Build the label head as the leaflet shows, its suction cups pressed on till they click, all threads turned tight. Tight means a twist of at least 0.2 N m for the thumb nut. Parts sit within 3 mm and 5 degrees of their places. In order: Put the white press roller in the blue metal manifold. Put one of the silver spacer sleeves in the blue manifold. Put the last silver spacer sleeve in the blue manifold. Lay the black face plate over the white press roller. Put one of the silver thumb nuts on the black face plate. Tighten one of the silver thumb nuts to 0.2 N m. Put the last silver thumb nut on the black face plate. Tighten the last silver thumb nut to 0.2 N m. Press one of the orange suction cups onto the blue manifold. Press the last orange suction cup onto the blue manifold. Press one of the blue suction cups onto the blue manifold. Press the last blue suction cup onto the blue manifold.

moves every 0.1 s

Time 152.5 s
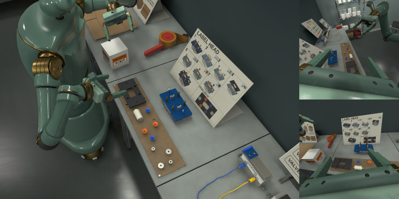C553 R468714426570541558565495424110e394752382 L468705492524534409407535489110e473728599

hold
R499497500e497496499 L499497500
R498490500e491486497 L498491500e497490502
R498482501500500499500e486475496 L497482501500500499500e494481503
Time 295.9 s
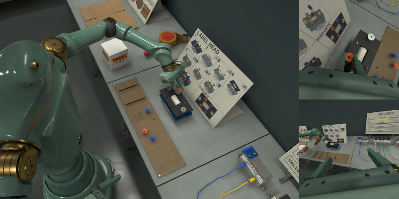C553 R491686307566541563570495429110e407713254 L539760451539582458427500432021e454705507

L500506500
L500508500
L500510500
L500510500501500501500
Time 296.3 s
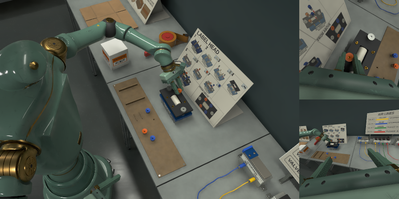C553 R491686307566541563570495429110e407713254 L539761451540582458427500432021e454705507

hold
hold
L500506500
L500502500
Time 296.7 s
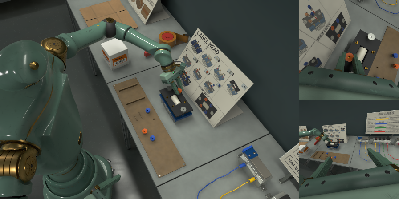C553 R491686307566541563570495429110e407713254 L539761450540582458427501432021e454705507

L500499500
L500496500
hold
L500495500
hold
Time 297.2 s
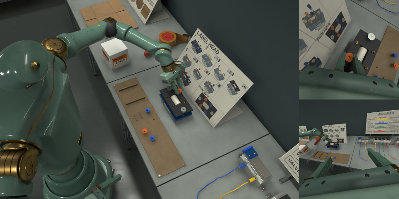C553 R492686307566541563570495429110e407713254 L539761450539583459427500432021e454705507

hold
L500495500500500500520
hold
hold
L499501501500500500500
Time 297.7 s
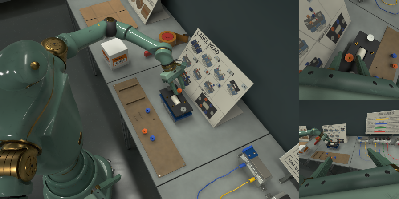C553 R491686307566541563570495429110e407713254 L539759450539583459427500432041e454704507

hold
hold
hold
L497489498500501500500
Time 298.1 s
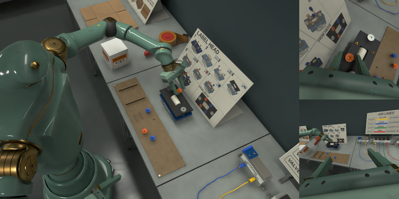C553 R492686307566541563570495429110e407713254 L539759451539582459427500432041e454704507

L493480495500503500500
L481481483500506500500
L467490470500509500500
L459500463500511501500
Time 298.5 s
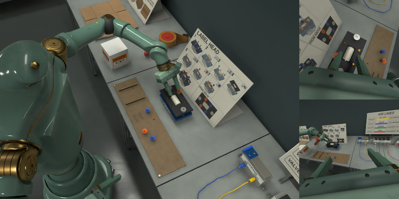C553 R492686307566541563570495429110e407713254 L530753442535582456421501439041e452702510

L457508461500512501500
L457515461500512501500
L457518462500512501500
L458520462500512500500
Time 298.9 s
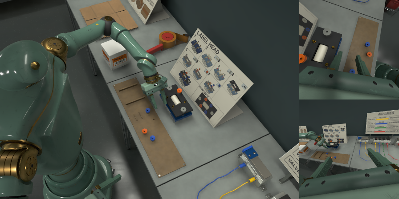C553 R492686307566541563570495429110e407713254 L512759426527583451412500453041e451704510

L460521462500512500500
L461523464500511501500e509511489
L465523466500510501500
L474521474500508500500
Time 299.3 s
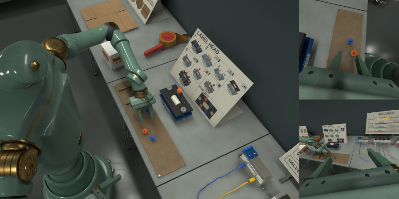C553 R492686307566541563570495429110e407713254 L497769412518583447406500467041e454709506

L484517483500506500500
L492509492
L497503498500501500500
hold
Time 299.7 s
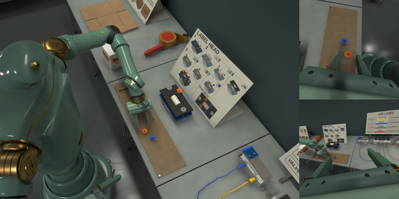C553 R492686307566541563570495429110e407713254 L494772409517583447404500471041e456713503

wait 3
L501499501
hold
hold
L500500500
hold
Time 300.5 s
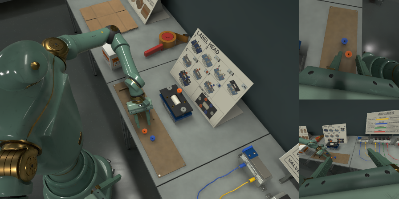C553 R492686307566541563570495429110e407713254 L494772409517583447404500471041e456712503

hold
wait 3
L500507498
L501514496
L502519495
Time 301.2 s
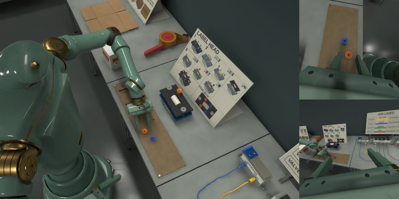C553 R492686307566541563570495429110e407713254 L494776408516583447404500471041e456714502

L502519495
L501517495
L500513496
L500507498
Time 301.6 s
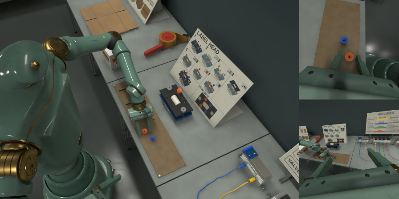C553 R492686307566541563570495429110e407713254 L495782406516583447404500471041e457718500

hold
hold
hold
L500500500500500500460
L500500500500500500460
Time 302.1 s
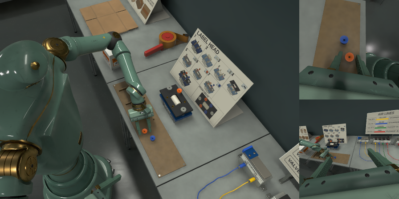C553 R492686307566541563570495429110e407713254 L495783406517583447404500471025e457719499

L499500500500500500460
hold
L500493502
L502483504500499500500
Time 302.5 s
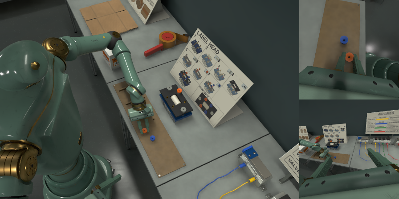C553 R492686307566541563570495429110e407713254 L495781406517583447404500471021e457718500

L507474513500496500500
L513469528500492500500
L519468540500489500500
L522470546500488500500
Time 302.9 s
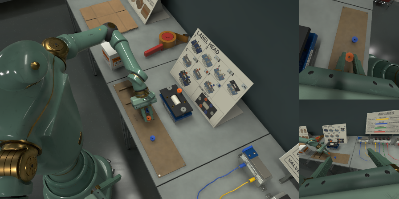C553 R492686307566541563570495429110e407713254 L501769419523583449409500459021e453711507

L523474548500488501500
L524476549500488500500
L525479549500488500500
L526480549500488500500
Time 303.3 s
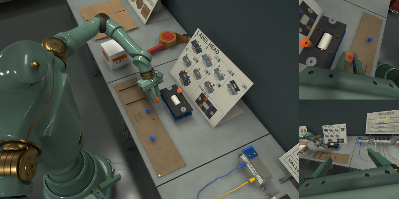C553 R492686307566541563570495429110e407713254 L512759439531583454417500444021e444704515

L523485542500490500500
L519492529500493500500e496492504
L513498516500495499500
L506500507
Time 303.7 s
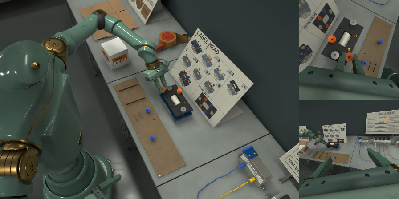C553 R492686307566541563570495429110e407713254 L519756450536583457423500436021e442701517

hold
hold
hold
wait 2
L499500499
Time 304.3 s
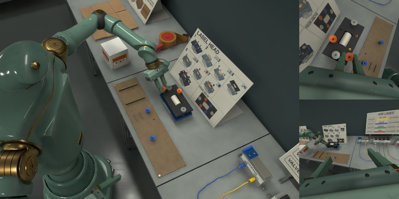C553 R492686307566541563570495429110e407713254 L519756450536583457423500436021e441701517

hold
hold
hold
L500499500
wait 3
L504500495
